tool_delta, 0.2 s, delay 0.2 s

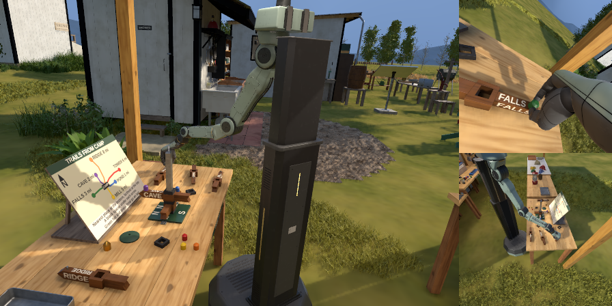R -360 689 1715, -3 100 2, -92 -3 38, 5, tips 21 46 144, 20 84 151, 8 54 76, -13 52 68. Base. Camera 740, 2 33 94, 100 -5 0

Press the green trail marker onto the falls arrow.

R527491470500503494515t499484502i500508499m500499507r500498506 B500500500
